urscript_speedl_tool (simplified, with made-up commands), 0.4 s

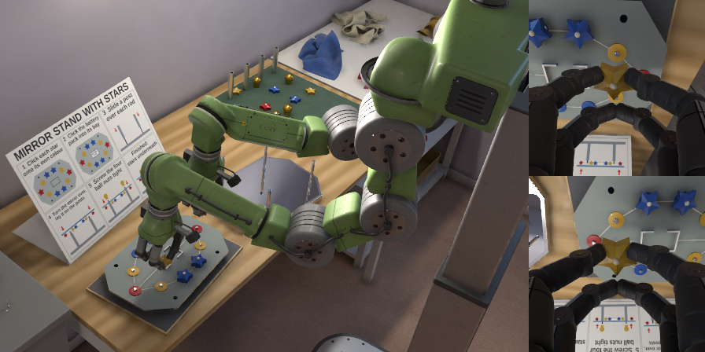R -69 996 1090, -9 99 5, -50 0 -87, 15, tips 18 -16 145, 18 16 145, -18 5 142, -18 -5 142. L -147 1039 956, -9 99 6, -50 0 -87, 15, tips 18 13 146, 18 -19 146, -18 -5 142, -18 4 142. Base. Camera 1172, 5 64 77, 100 -8 0

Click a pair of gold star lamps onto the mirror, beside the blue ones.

right: speedl(in_tool([-0.005, -0.005, 0.002, -0.01, 0.01, 0.00]), a=5)
right: rq_move(253)
right: set_thumb([0.000, 0.000, 0.000])
right: set_index([0.000, 0.000, 0.000])
right: set_middle([0.000, 0.000, 0.000])
right: set_ring([0.000, 0.000, 0.000])
left: speedl(in_tool([-0.005, -0.006, 0.001, 0.00, 0.01, 0.00]), a=5)
left: rq_move(253)
left: set_thumb([0.000, 0.000, 0.000])
left: set_index([0.000, 0.000, 0.000])
left: set_middle([0.000, 0.000, 0.000])
left: set_ring([0.000, 0.000, 0.000])
set_base([0.003, -0.003, -0.004])
